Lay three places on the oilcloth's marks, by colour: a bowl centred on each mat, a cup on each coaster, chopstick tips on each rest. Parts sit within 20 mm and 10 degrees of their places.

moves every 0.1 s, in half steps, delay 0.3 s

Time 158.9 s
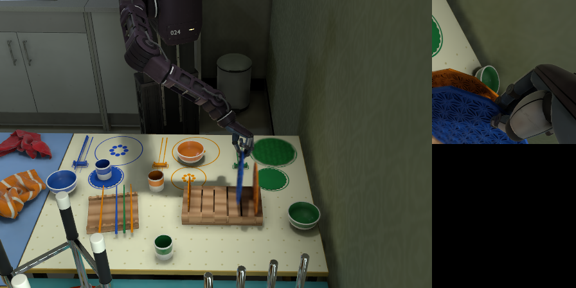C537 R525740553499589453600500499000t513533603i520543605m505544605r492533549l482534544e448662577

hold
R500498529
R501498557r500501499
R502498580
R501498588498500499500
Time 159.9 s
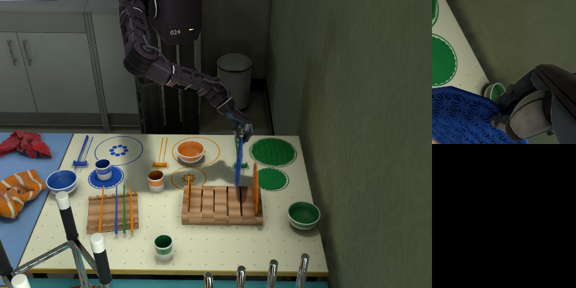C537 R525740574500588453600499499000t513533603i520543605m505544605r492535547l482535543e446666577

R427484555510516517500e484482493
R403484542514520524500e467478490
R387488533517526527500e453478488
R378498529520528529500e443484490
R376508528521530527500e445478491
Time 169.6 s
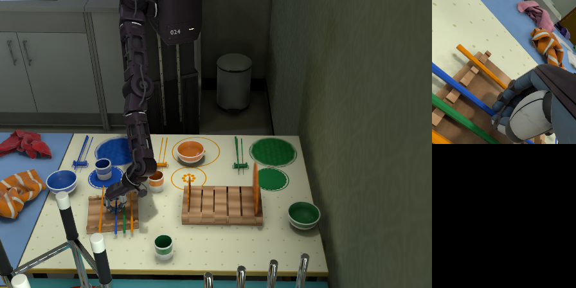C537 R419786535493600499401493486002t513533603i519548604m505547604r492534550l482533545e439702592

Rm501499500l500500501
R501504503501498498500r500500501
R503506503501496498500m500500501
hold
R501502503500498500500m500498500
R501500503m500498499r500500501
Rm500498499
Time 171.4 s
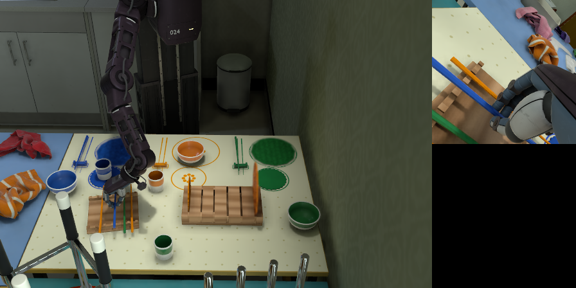C537 R420778535494600499401493484004t513532603i519548605m505548605r491535551l482534545e423690584

hold
R483480508502484495500
R466460518503466488500
R447442525505452483500
R444436528510446478500
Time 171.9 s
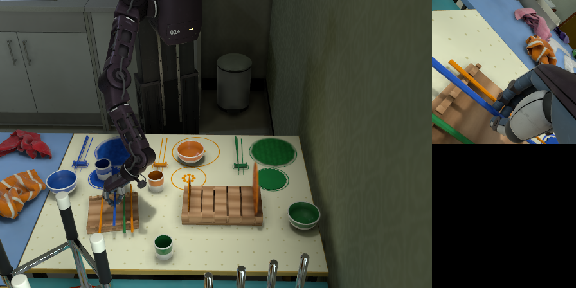C537 R420777535494600499402494483004t513532603i519548605m505548605r491535551l482534545e422689584

R442436533513442480500
R444444539514440482500
R440458546515438485500
R434472550514438489500
R431484557512438492500
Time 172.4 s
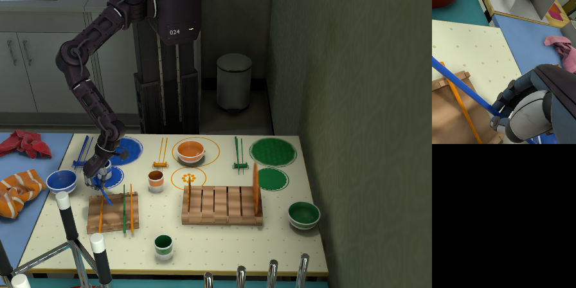C537 R406762542509599508420512441004t513532603i519548605m505548605r491535551l482534545e391671588

R431494563513436495500
R432500566515436496500
R433500567512436497500
R443498571509436500500t501502500m500497499l500500501
R455500578505436502500
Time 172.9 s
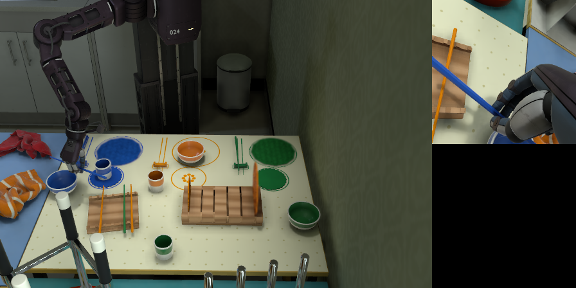C537 R388757557507596525466526410004t513532603i519548605m505548605r491535551l482534545e369661607

R470500587499434502500
R484500596496434500500
R492498602492434499500
R497500601493436497500e485472548
R500502585493446497500
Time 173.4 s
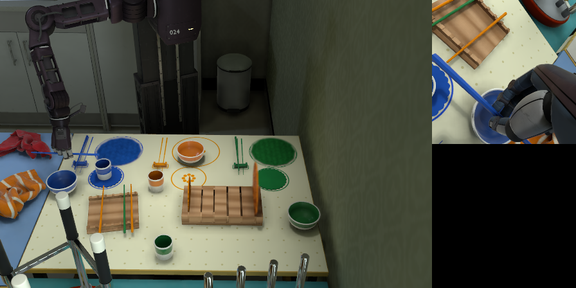C537 R375757577490595529520530407004t514531604i519548605m506547605r491535551l482534546e359656623

R501506568493456497500
R502510560495460498500
R507522564494454493500
R510536572491444490500
R511552575491438485500
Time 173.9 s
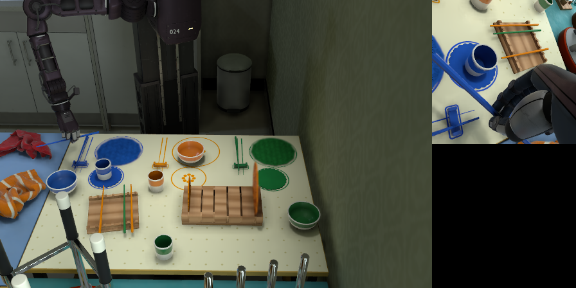C537 R373757599481597514563523426004t514531604i519548605m506547605r491535551l482534546e356648633

R511564570492438483500
R510572561492442483500
R510572552494448484500
R510568542497458488500
R507564529500472491500
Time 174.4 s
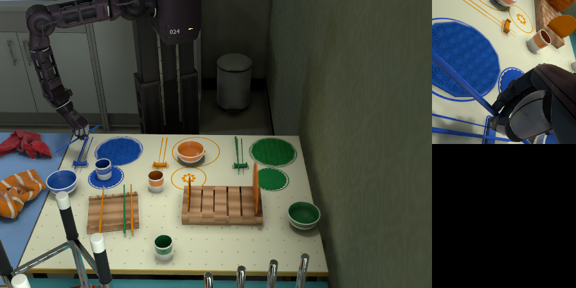C537 R375769616490599498594509466004t514531604i519548605m506547605r491535551l482534546e359655623

R504554515500484496500
R504542506
R502526501
R503514499t500504499i500499500l501500500
R503506499
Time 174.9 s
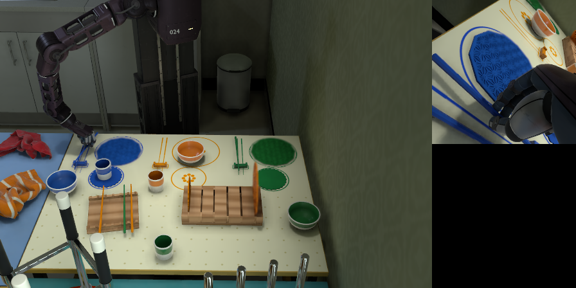C537 R376786624500600494600499494004t514531604i519548605m506547605r491535551l482534546e366677617

hold
hold
hold
hold
R501500498
hold
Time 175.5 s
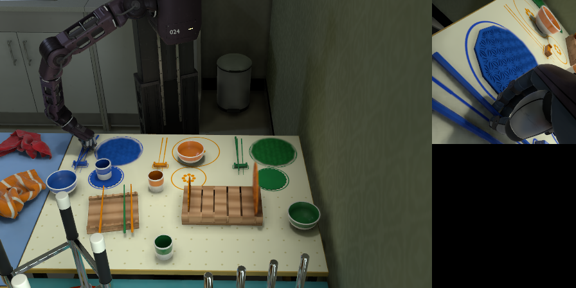C537 R377789624500600494600500494003t514532604i520549605m506547605r491535551l482534546e368681618

hold
hold
R503498499500492500500
R503496499500486500500
R503498499500486500500
R503500499500488500500e498502504
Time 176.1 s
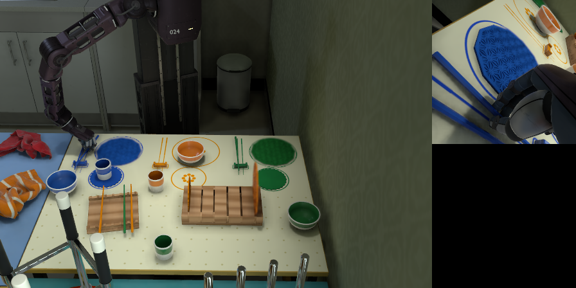C537 R377789624500600494600500494003t514532604i520549605m506547605r491535551l482534546e368682617

hold
hold
hold
Rt499502499m500499499
R503498499t500501500i500499500m500499500
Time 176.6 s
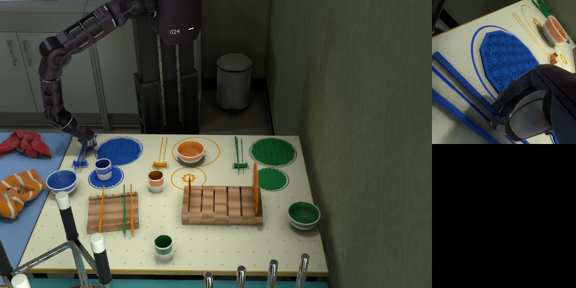C537 R377789624501600494600500504003t514532604i520549605m506547605r491535551l482534546e368681617

R502496501t500499500i500501500m500501500
R502492501t500497500i500503500m500503500
R502482496
R504470491499500502500m500503500
R504458476499500506500r500500502l500500501
R504450451502502510500t500499500
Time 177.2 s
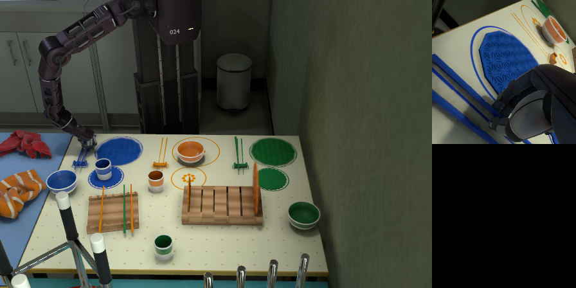C537 R377788624501600494600500504006t514530604i520550605m506548605r491535551l482534546e368680617

R505452424502502514500m500501500l500500501
R508460398503502519500t499499500r500500502l500500501
R510470382504504521500l500500501
R509478375503506523500l500500501
R508484372502504525500r500499501l500500501
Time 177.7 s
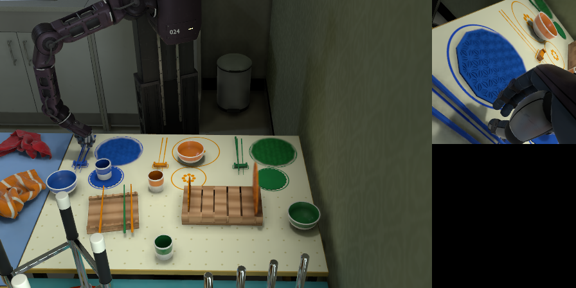C537 R377778614494600495600506503011t513528604i520552605m506551605r491535553l482534547e364667617

R509490381503504523500
R507496394504504521500
R506500411503504519500r500500501
R506502437501504513500
R505502463501502507500
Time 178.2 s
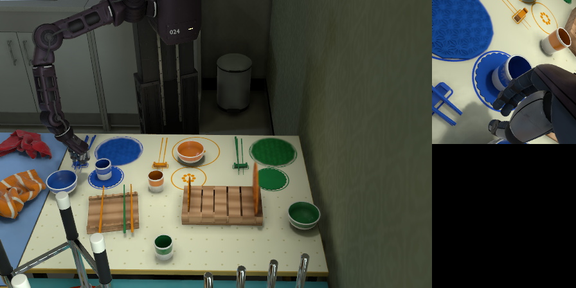C537 R378773582474597498597526501011t513528604i520552605m506552605r492534555l482534549e367665610

R502502486
R502500496499500502500
hold
hold
hold
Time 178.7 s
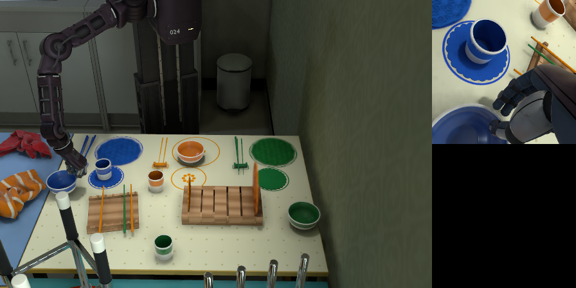C537 R378773567465594501594535499011t513528604i520552605m506552605r492534556l482534549e375669602

hold
R501498503
R500498504
hold
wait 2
R504516502t500494500i500505500m500505500
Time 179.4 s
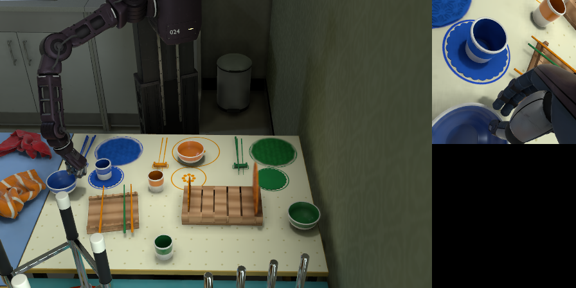C537 R378773567464593500593536499011t513528604i520552605m506552605r492534556l482534549e375669602

R504532502500502500500
R504538502
R502536501500502500500
R504528502500502500500
R504516502
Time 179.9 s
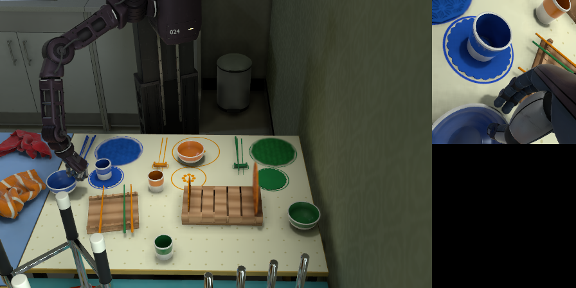C537 R378778567464593501593536498020t512523604i520556605m506556605r492534556l482534549e376672601

R502506501
R502502501
hold
hold
hold
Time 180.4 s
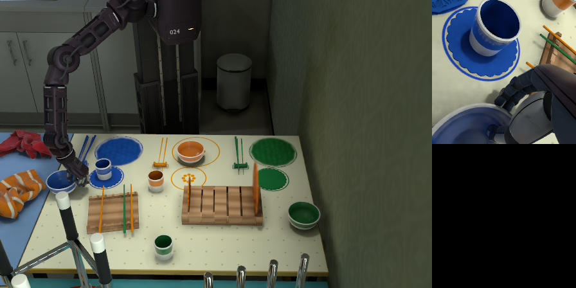C537 R378783567464593501593536497022t512522604i520557605m506557605r492534556l482534549e380678600

hold
Rt500504500i500495500m500496500l501499501
R502498501500498500500
Ri500495500m500496500
R501498503500496500500t500503500i500495500m500495500
R501498503i500495500
Rt500503500i500495500m500495500
Rt500503501i500495500m500495500
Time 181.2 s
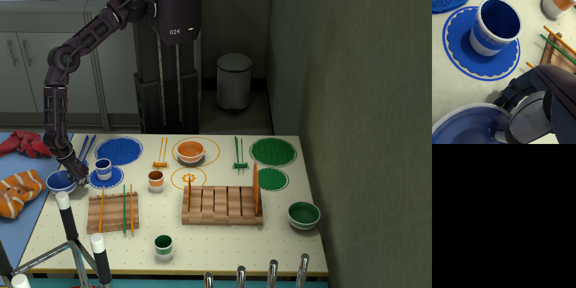C537 R379783567464593501593536498014t513525604i520552605m506553605r492534556l482533550e380679600

Rt500503501i500494500m500495500
Rt500504500i500500499m500495500
Rt500506500i500501499
Rt501510497i499494498m499497498
R502496501t503526488i496485495m498489493r500500498l500500498
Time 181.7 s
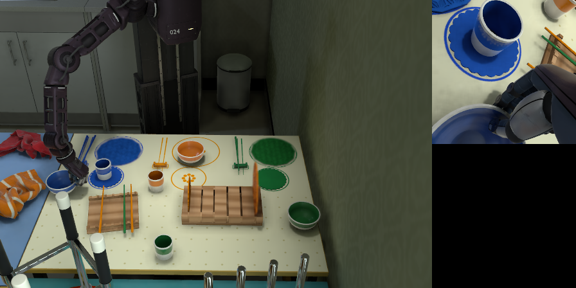C537 R379783567464593501593536499003t513529605i520545606m506545605r492534556l482533550e380679600

R502484501t506538475i494478489m498482487
R502468501t507540471i494476486m497480486r500500497
R504460502t507541471i495475486m496480486l501500498
R503458503i493477487r500500498
R501466503r500500498l501500498
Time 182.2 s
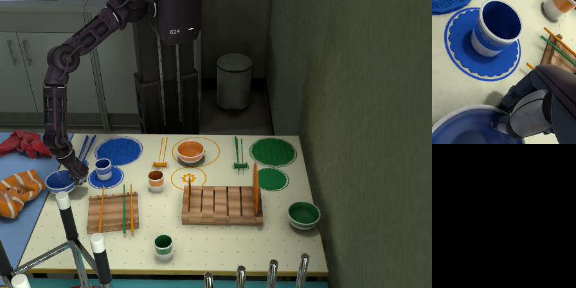C537 R378782567464593501593536499000t513532604i517543606m507543605r492534554l482533548e379678600

R502476501i492478487r500500498l500500498
R502488501
Rr500500498l500500498
hold
hold
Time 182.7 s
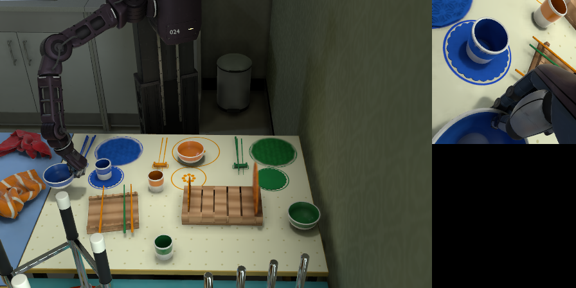C537 R379774567465594500594535499000t512532604i521541605m506543604r492534551l483533546e375670602

R523472512499512488500r500501498l500501499
R546446525497526477500
R563426536495536467500
R570420544493540462500
R572428549490546467500
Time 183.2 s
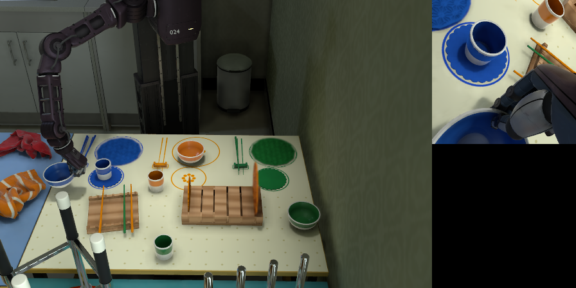C537 R380772568467595501594533496000t512532604i520541605m506543604r492534549l482533544e373668603

R572442554492552474500
R564466552494554484500
R556482551497552492500
R549492552497556497500
R543496556499560497500
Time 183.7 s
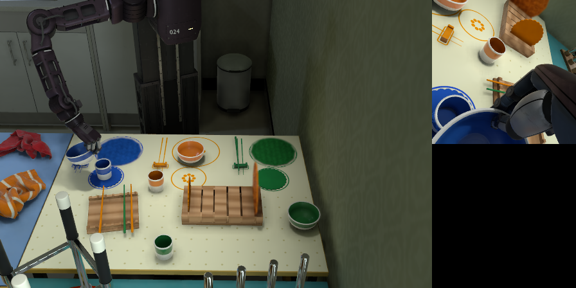C537 R398755579496600501591504459000t512532604i520541605m506543604r492535548l482534543e360657621

R531502558502564501500
R518512558507562505500
R508530556515560506500
R501552553523558508500t509541471i492477486m497480487r500501499l500501500
R494568548527552508500
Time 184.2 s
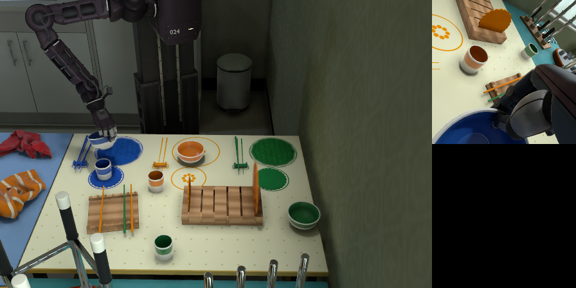C537 R410753593500600500558500418000t512532604i520541605m506543604r492535548l482534543e359654623

R490578542530546507500
R491578535529536504500
R493574525522526501500
R498558514511514500500
R500544504504506500500
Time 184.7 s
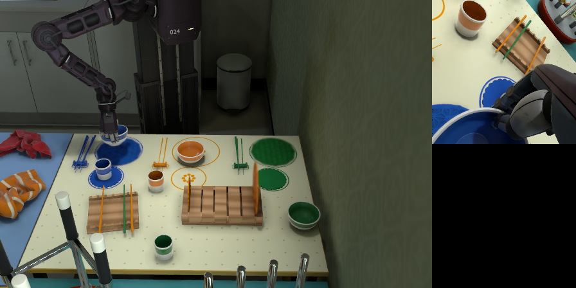C537 R409767608499598521511521403000t512532604i520542605m506543605r492536547l482535543e365667614

R502528501
R503516499
R502506501
hold
hold
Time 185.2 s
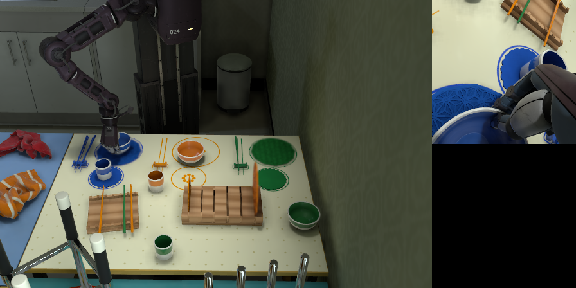C537 R408781611503595531498531405000t512532604i520542605m506543605r492536547l482535543e371677610

Rt509540473m498481488
Rt504521491i496488495m499491495
R502498501t500499500i500501500m501500500
Rt500498500i499502500m500502500
R502494501t499497500i498505501m499504500
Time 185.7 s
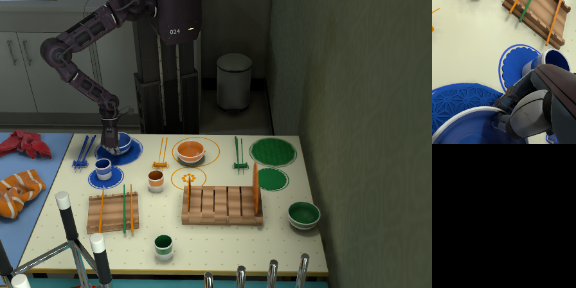C537 R408782611502595531499531405000t512532604i520542605m505543605r492536547l482535543e371678610

R503482499t500491499i500516500m499512499r500500501l500500501
R504468495t500490499i500517499m499512500r500499503l500499503
R506452481500502500500t500494499r500497504
R509442460500504500500t500499500i500504499r500499505l501499504
R512444433497508501500l500500503
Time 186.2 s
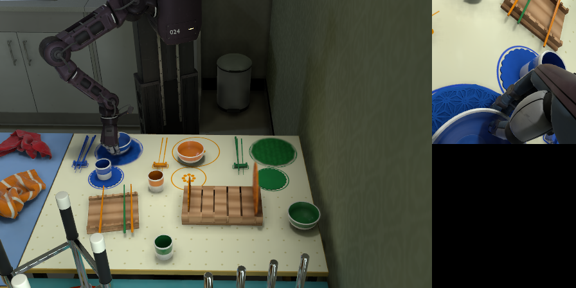C537 R408780611502595531499531405013t512524604i520550607m506551604r492536548l482535543e370677610

R515454411496514500500r500500502
R515470393495522502500t500501500r500500502l500500501
R512486383492532503500r500500502l501499502
R508496379489542504500e533516460
R502504381487550505500e540518454
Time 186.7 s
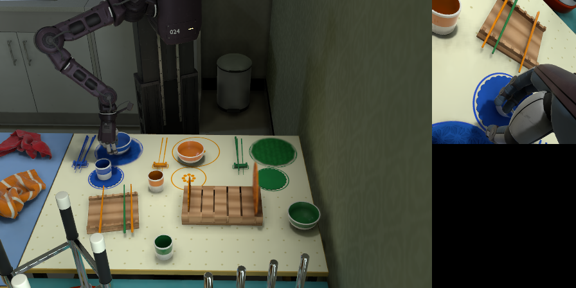C537 R411767595504596528491529405023t512521604i520557605m505557605r492534553l482534548e367667612

R498506385484556506500
R496508391483564510500
R493512403484568512500
R491518411485570515500
R491526422488570517500e583544456
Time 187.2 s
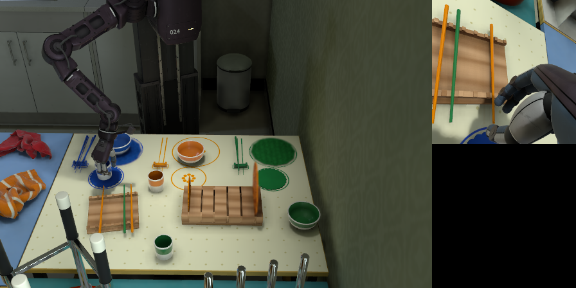C537 R411767564510598515450518415023t512522604i520557605m505557605r492534555l482533550e375671602

R490532432490570517500e594550461
R491532441492564518500e601554468
R492530453495556517500e606554479
R494522469496542514500
R496514483496528509500
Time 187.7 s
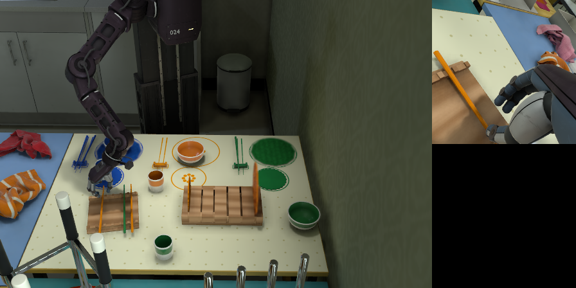C537 R408773541501600501408501461023t512522604i520557605m505557605r492534555l482533550e395682590

R498506495498514505500
R498502499
hold
hold
R501514503t500503500i500497500m500497500
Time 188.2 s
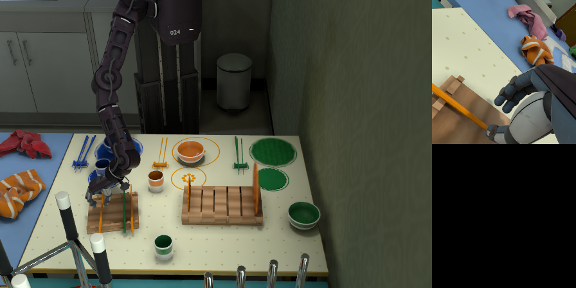C537 R407778534493600499401493489023t512522604i520557605m505557605r492534555l482533550e415692587

R501528503t501510498m500495499l500500499
R503534503500500500500t500502500m500498500l499500500
R504530502t501511497i499495499m500495498r500500499l500500499
R501522503500502500500t500497501i500501501m500501501r499500500l500500501e576536520
R500510504t501508498i499496499m500496499r500500499l500500499e572528521
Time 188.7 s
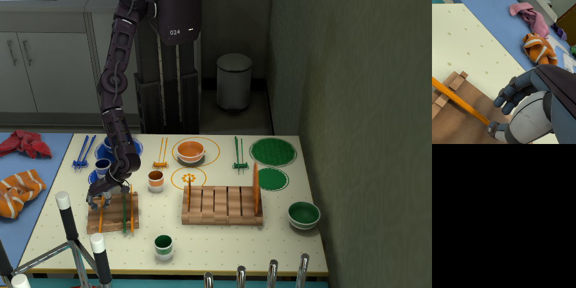C537 R407782534493600499401493488014t513527603i520555605m505553605r492534555l482533550e419695588

R500500504t500494502i500502501m500503501r500500501l500500501e544516515
Re516504507
Rm500503501
hold
hold
